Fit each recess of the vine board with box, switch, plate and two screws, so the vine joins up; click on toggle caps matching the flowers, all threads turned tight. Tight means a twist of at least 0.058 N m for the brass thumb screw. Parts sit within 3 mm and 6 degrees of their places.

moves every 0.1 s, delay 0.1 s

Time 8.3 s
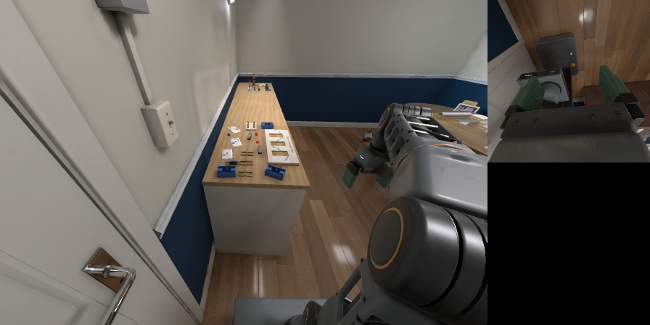C537 R591586338500600500600500500094e548541267

hold
R500498500
R500493500e500493500
R500486500e500485500
R500481500e500480500
R500476500e500479500
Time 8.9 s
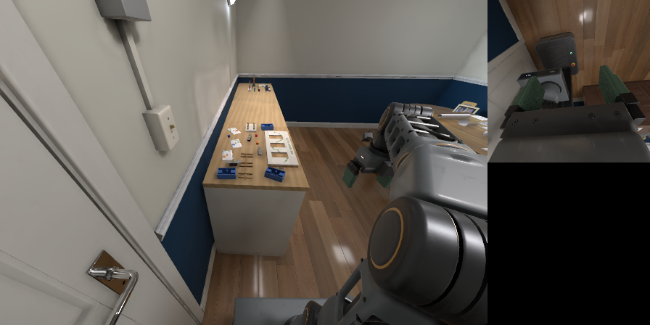C537 R591586338500600500600500500094e548542267

R500474500e500479500
R500478500e500480500
R500480500e500480500
R500481500e500480500
R500479500e500480500
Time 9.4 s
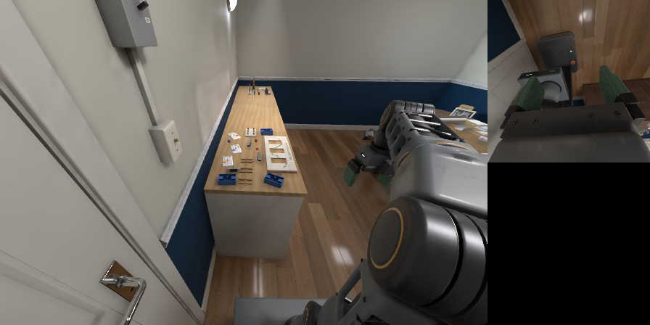C537 R591584338500600500600500500094e548542267

R500480500e500480500
R500481500e500480500
R500480500e500480500
R500480500e500480500
R500481500e500480500
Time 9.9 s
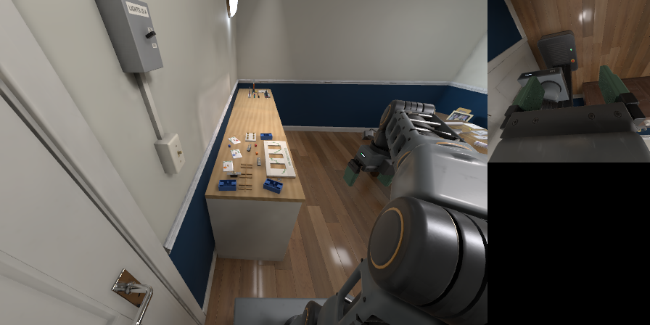C537 R591584338500600500600500500094e548542267

R500485500e500480500
R500491500e500484500
hold
hold
hold
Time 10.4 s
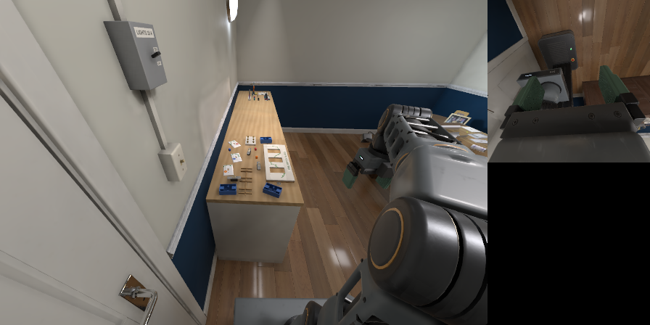C537 R591587338500600500600500500094e548541267

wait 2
B500500499
B502500494
B505500487
B508500479
B511500471
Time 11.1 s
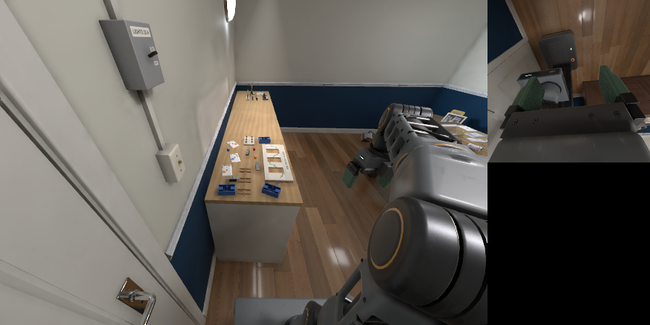C537 R591586338500600500600500500094e548541267

B514500464
R501500501 B516499457
R501500500 B519499450
B521499445
B523499442
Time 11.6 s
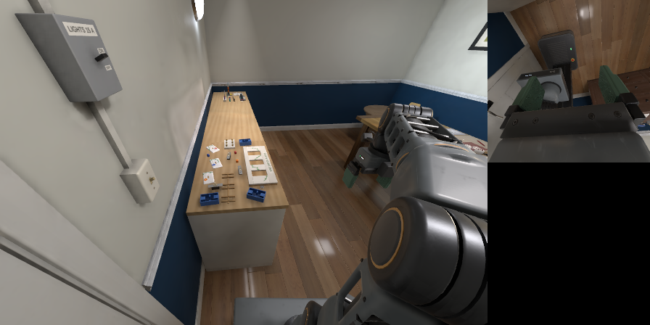C537 R591586338500600500600500500094e548541267

B525498436
B527498431
B528498428
B529498425
R501500500 B530498422
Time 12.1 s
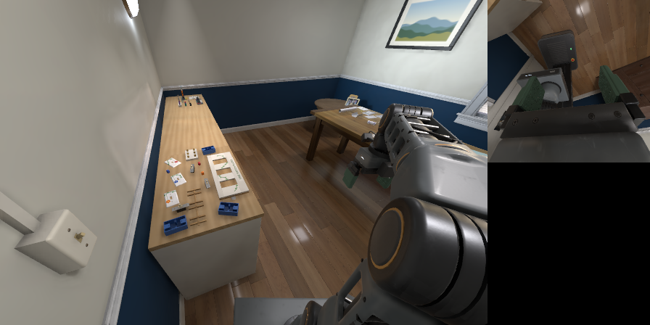C537 R591586338500600500600500500094e548541267

B532497419
B532497418
B532497419
B531497422
B531497422
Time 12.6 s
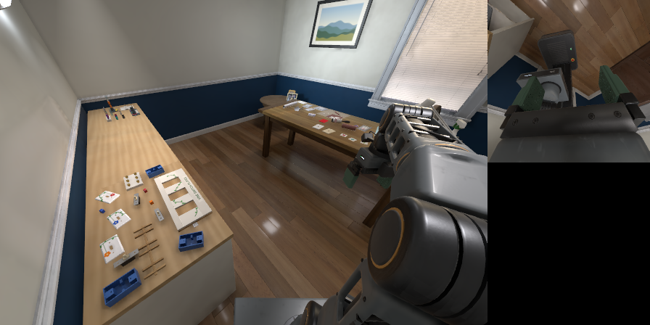C537 R591586338500600500600500500094e548541267

B530497424
B529498426
B528498428
B527498431
B526498434
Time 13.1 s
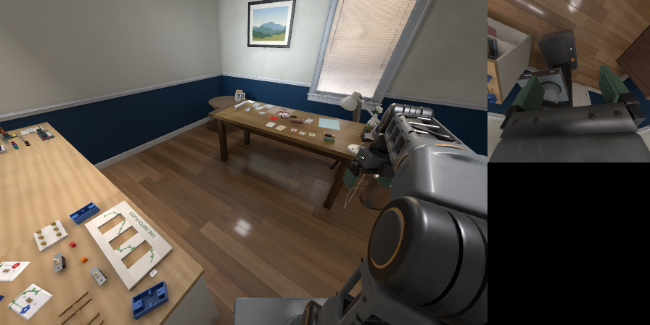C537 R591586338500600500600500500094e548541267

B523498440
B521498447
B518498452
B516499458
R499500500 B514499465
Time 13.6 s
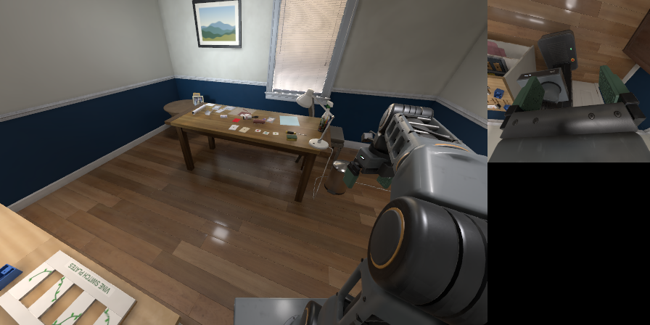C537 R591586338500600500600500500094e548541267

B511499471
B508499477
B505499485
R499499500 B503499492
hold
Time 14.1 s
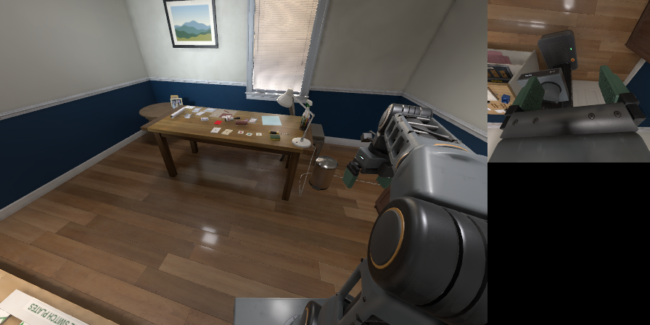C537 R591586338500600500600500500094e548541267

hold
hold
hold
B500500500
B503500502
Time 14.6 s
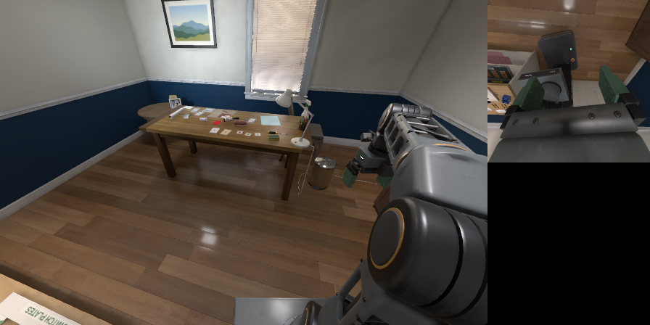C537 R591586338500600500600500500094e548541267

B510500507
B519500514
B528501522
B536501530
R499500501 B544502535
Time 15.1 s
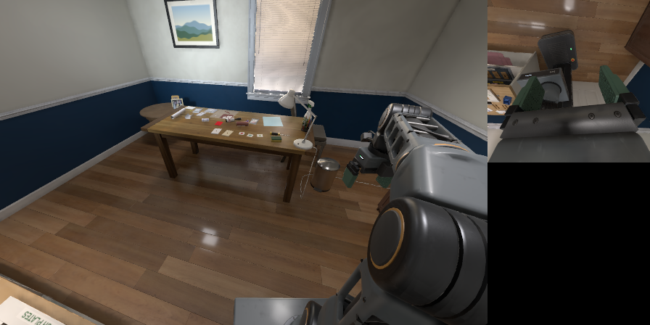C537 R591586339500600500600500500094e548541267

B551503539
B557503542
B561503541
B564504543
B567504545
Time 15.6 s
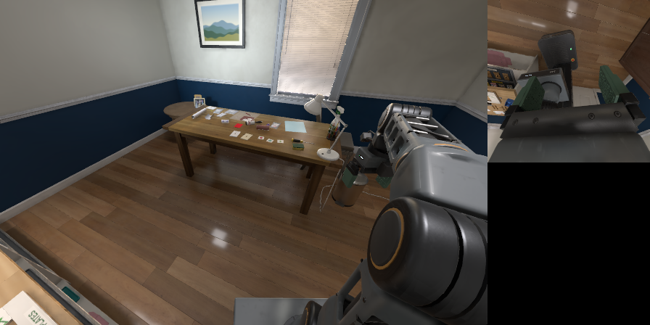C537 R591586338500600500600500500094e548541267

B569504544
B568504542
B567504542
B564504539
B560503535
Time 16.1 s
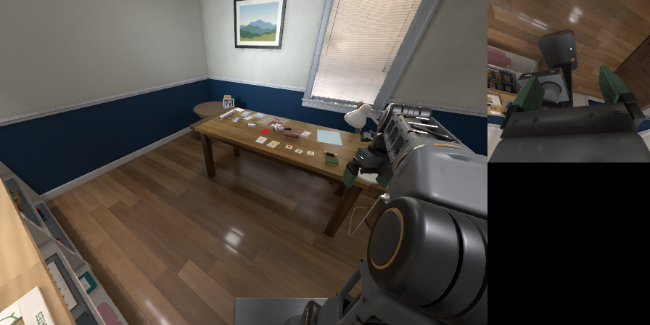C537 R591586338500600500600500500094e548541267

B555503532
B550503529
B543502525
B535502518
B526501514
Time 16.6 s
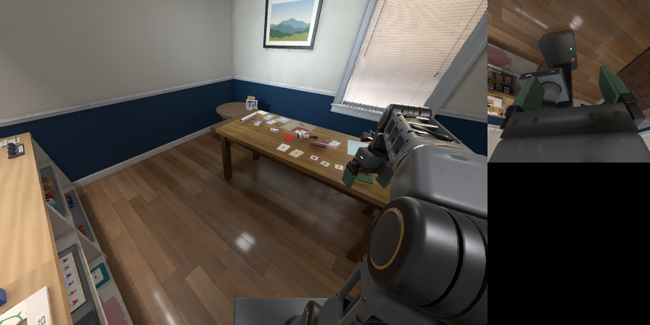C537 R591586338500600500600500500094e548541266

B518501510
B509501504
R501500499
hold
hold
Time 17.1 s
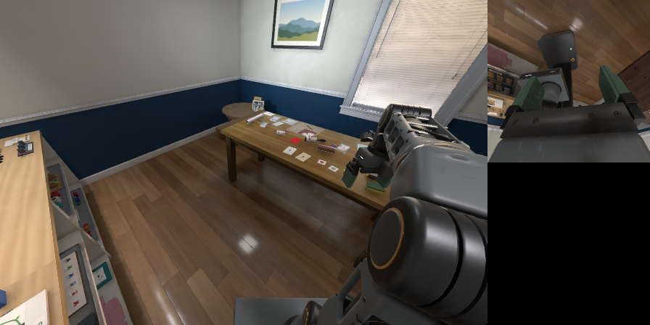C537 R591586338500600500600500500094e548541267

hold
hold
hold
hold
hold
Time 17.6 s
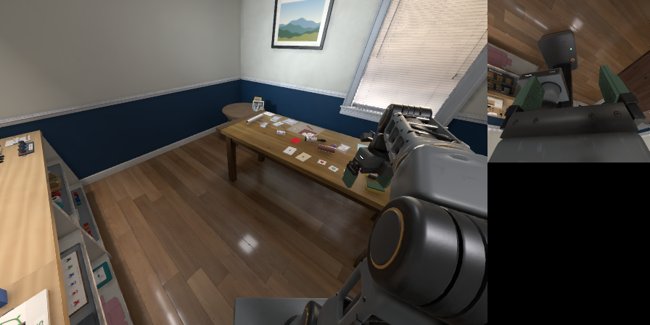C537 R591586339500600500600500500094e548541267

hold
B500500500
B502500504
B504500510
B507500518
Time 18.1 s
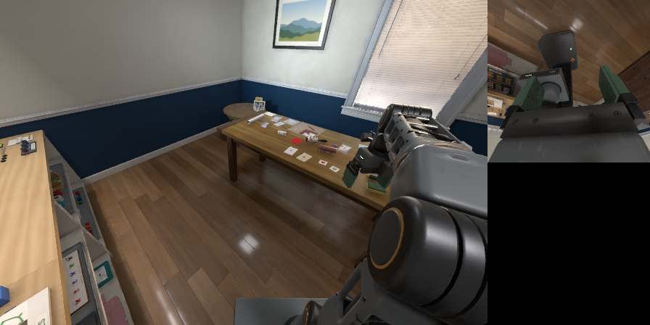C537 R591586339500600500600500500094e548541267

B510500524
B512500530
R499500501 B515500536
B517501542
B519501548
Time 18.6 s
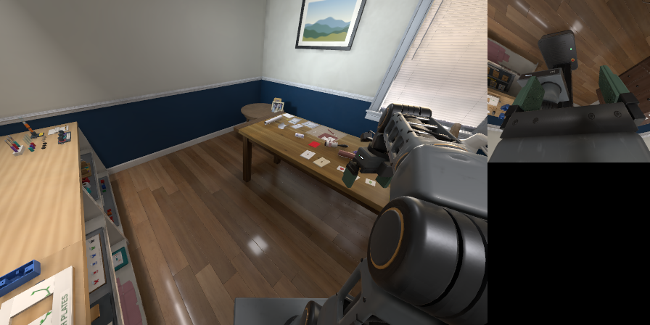C537 R591586339500600500600500500094e548541266

B521501553
B523501558
B525501563
B527501567
B528502571
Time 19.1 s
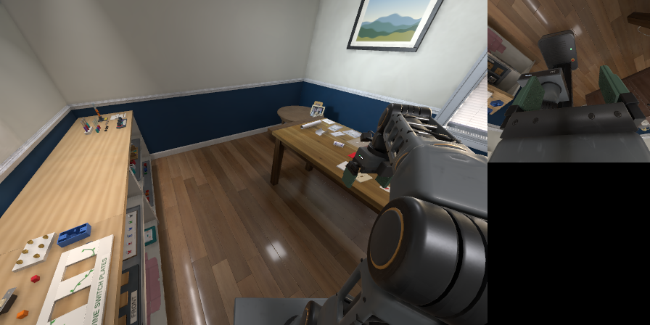C537 R591586339500600500600500500094e548541265

B529502576
B530502577
R499500500 B531502579
B531503582
B531503583
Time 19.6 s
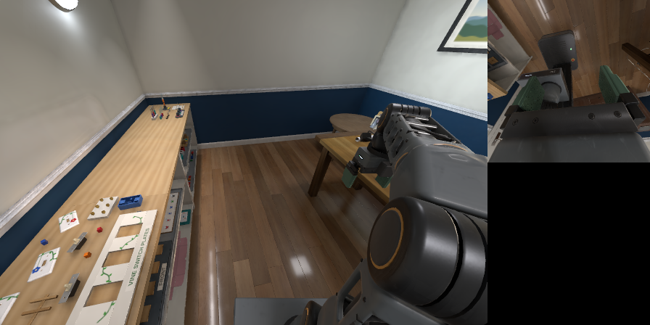C537 R590586339500600500600500500094e548541265

B531503581
B532503579
B531503579
B530503576
B529503575
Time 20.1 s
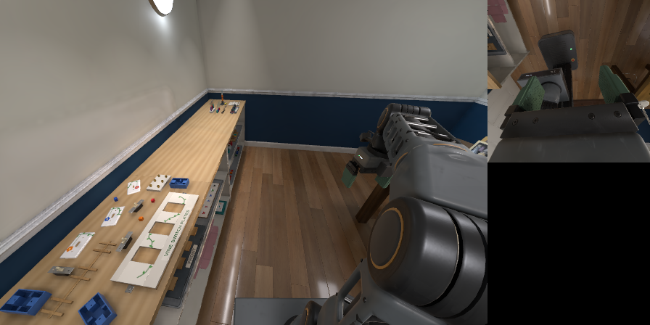C537 R590586339500600500600500500094e548541265

B528502570
B527502566
B524502562
B523502559
B521502553
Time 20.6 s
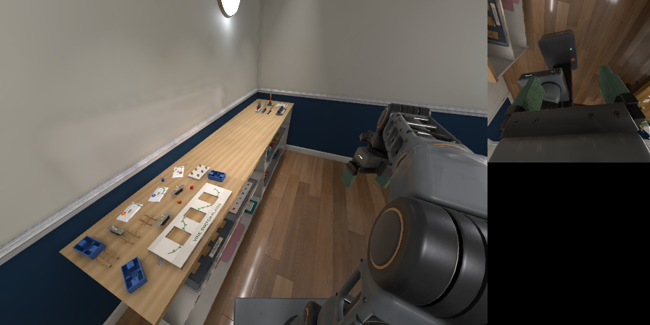C537 R590586339500600500600500500094e548541265

R501500500 B519502548
B517501541
B514501535
B512501530
B509501525
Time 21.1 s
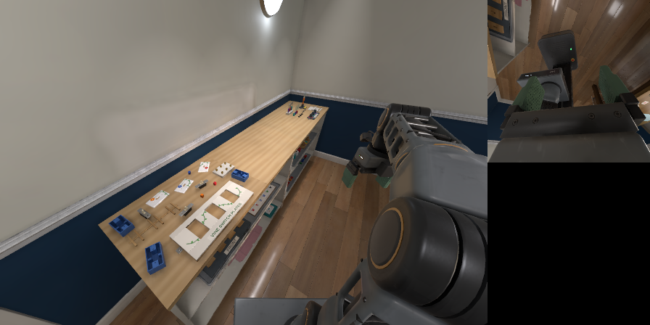C537 R591586339500600500600500500094e548541266

B507501519
R501500499 B504501512
hold
hold
hold
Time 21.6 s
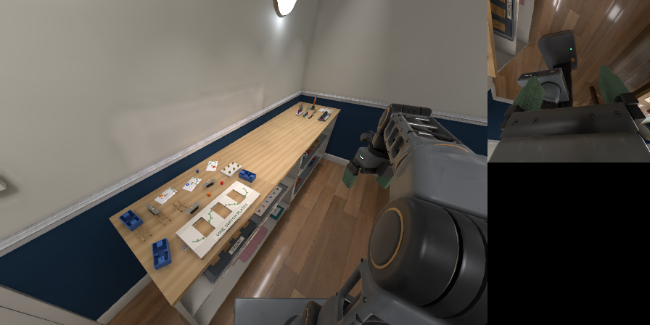C537 R591586338500600500600500500094e548541267

hold
B500500500
B502500505
B506500514
B511500525
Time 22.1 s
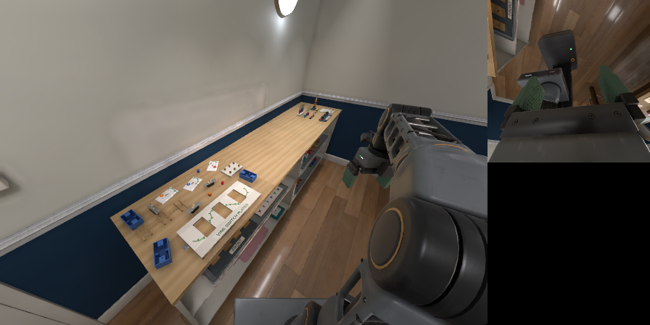C537 R591586339500600500600500500094e548541267

B515500533
B519501541
R499500501 B522501548
B525501554
B527501560
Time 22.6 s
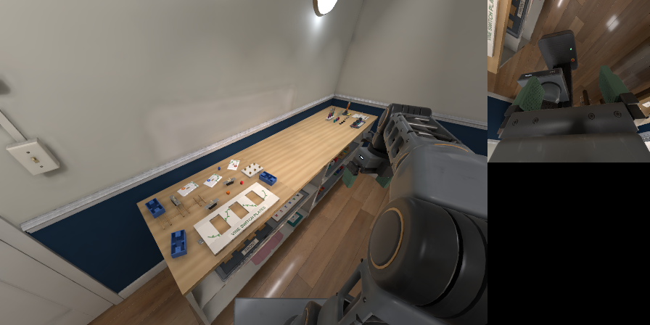C537 R591586339500600500600500500094e548541265

B529501566
B531502572
B532502576
R499500500 B532502577
B532502575
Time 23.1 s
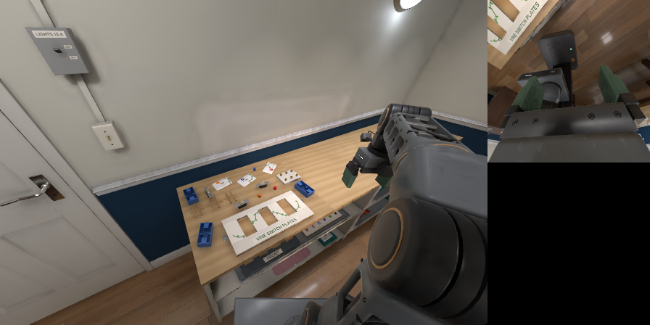C537 R591586339500600500600500500094e548541265

B531502575
B530502572
B528502567
B526502560
B523501553
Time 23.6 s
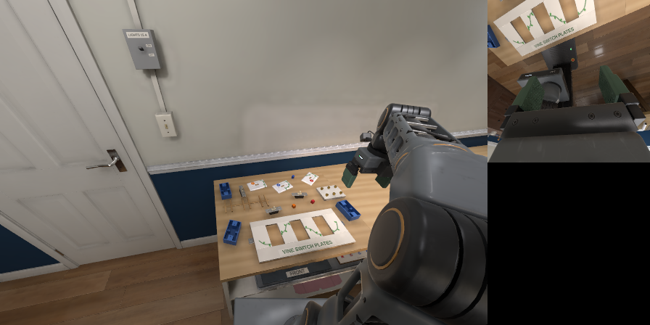C537 R591586339500600500600500500094e548541265

B520501546
B516501538
R501500499 B512501530
B507501519
B503500510
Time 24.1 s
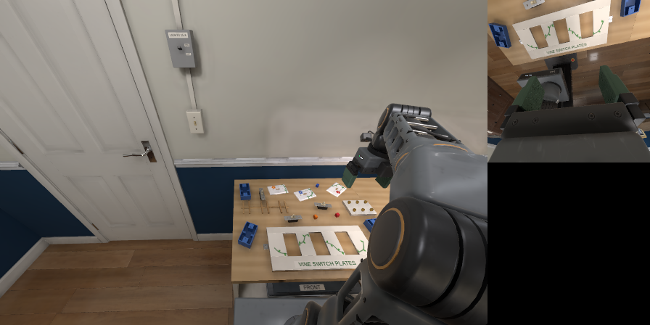C537 R591586338500600500600500500094e548541266

hold
hold
R492507501500501500479 B500500500
R483516502500502500500
R473526503500504500500
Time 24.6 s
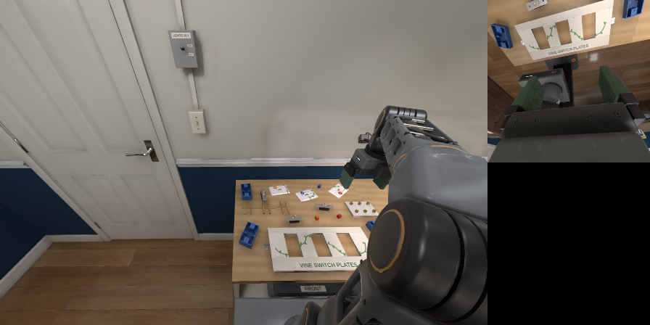C537 R588589339500600500600500499094e547541266

R465534504500505500500
R461537505500505500500
R461537505500505500500
R461537504500505501500
R461537504500505501500
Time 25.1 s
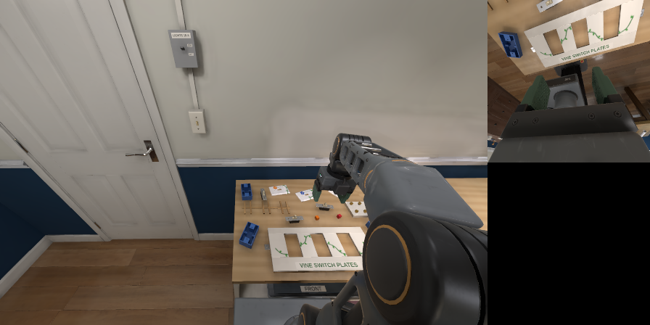C537 R569608341501600500599499489073e544541263

R461538505500505500500
R461538505500505500500
R461537505501505501500
R461538505501505501500
R461538505500506501500
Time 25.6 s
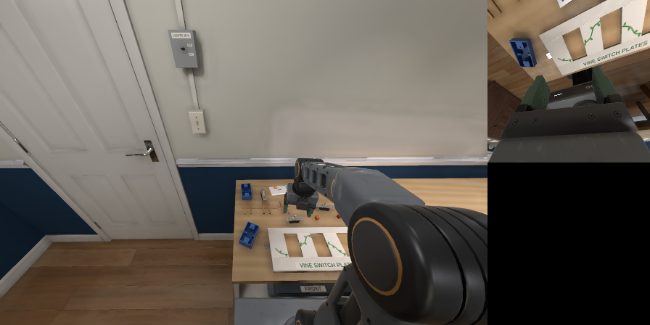C537 R547629344501600500598499480073e544541268

R461538505500506501500
R461538505500505500500
R461538505500505500500
R461539505500505501500
R461538505500505501500
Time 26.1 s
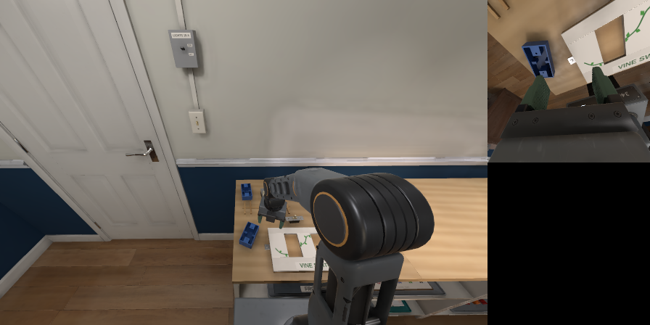C537 R526650346501600500595499470073e539544282

R462537505501505500500
R464535506501505500500
R472528504500504501500
R480519503500503501500
R490509502
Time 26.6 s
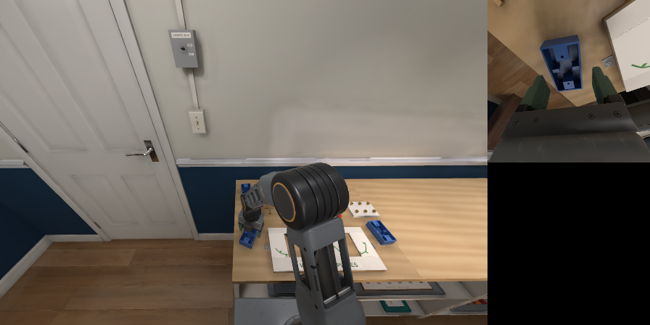C537 R508668348500600500592499461073e528553298

hold
hold
hold
hold
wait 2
R503510501
